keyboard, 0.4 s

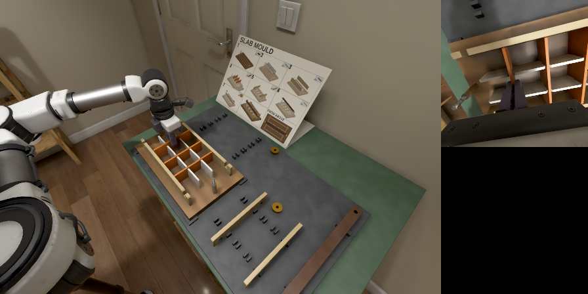R -190 517 499, 0 100 0, 64 0 -77, 4. Base. Camera 596, -3 74 67, 100 4 0

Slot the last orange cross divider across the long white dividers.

> f7 x4
